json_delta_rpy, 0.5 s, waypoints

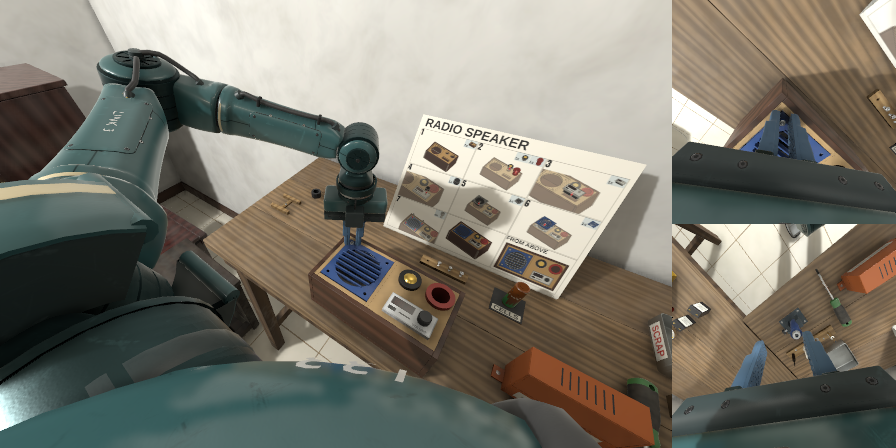R 334 -435 1064, 1 0 -100, 36 93 1, 49. L 404 241 915, 0 0 -100, 54 -84 0, 13. Base. Head 37 45. Camera 94 49 1321, 56 43 -71, 61 -80 0

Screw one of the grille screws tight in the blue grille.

{"right": {"position": {"x": -0.5, "y": 0.1, "z": -0.3}}, "left": {"position": {"x": -4.6, "y": 3.3, "z": -0.7}, "rotation": {"roll": -0.1, "pitch": 0.0, "yaw": 65.1}, "grip": 0.00}, "base": {"forward": 0.0, "left": 0.2, "turn_left": 0.0}, "head": {"pan": -0.8, "tilt": 0.0}}
